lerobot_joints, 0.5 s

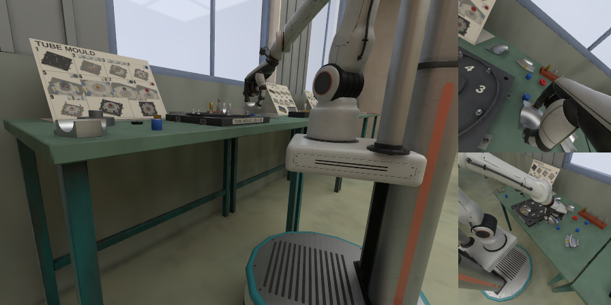R joints 48 -18 134 14 35 -44, 398 -278 906, 0 0 -100, 87 -49 0, 30, tips 21 30 176, 22 100 178, 9 62 91, -14 59 81, -31 59 73. Torso joints 378. Base. Camera 135 793 888, 33 -92 -21, -94 -34 3
{"j1.pos": 47.7, "j2.pos": -17.8, "j3.pos": 134.5, "j4.pos": 13.9, "j5.pos": 34.6, "j6.pos": -43.5, "grip.pos": 22, "thumb_x.pos": 21.5, "thumb_y.pos": 30.0, "thumb_z.pos": 176.5, "index_x.pos": 21.7, "index_y.pos": 100.3, "index_z.pos": 178.0, "middle_x.pos": 9.2, "middle_y.pos": 61.9, "middle_z.pos": 90.6, "ring_x.pos": -13.9, "ring_y.pos": 58.8, "ring_z.pos": 80.6, "little_x.pos": -30.9, "little_y.pos": 58.9, "little_z.pos": 73.1, "t1.pos": 377.9, "forward.pos": 0.0, "left.pos": 0.0, "turn_left.pos": 0.0}

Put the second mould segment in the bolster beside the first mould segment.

{"j1.pos": 37.0, "j2.pos": -18.3, "j3.pos": 133.4, "j4.pos": -16.6, "j5.pos": 32.1, "j6.pos": 4.5, "grip.pos": 11, "thumb_x.pos": 24.5, "thumb_y.pos": 64.7, "thumb_z.pos": 167.4, "index_x.pos": 26.4, "index_y.pos": 65.4, "index_z.pos": 167.0, "middle_x.pos": 9.2, "middle_y.pos": 63.9, "middle_z.pos": 89.9, "ring_x.pos": -14.5, "ring_y.pos": 59.7, "ring_z.pos": 79.9, "little_x.pos": -30.5, "little_y.pos": 59.2, "little_z.pos": 72.5, "t1.pos": 378.1, "forward.pos": 0.0, "left.pos": 0.0, "turn_left.pos": 0.0}
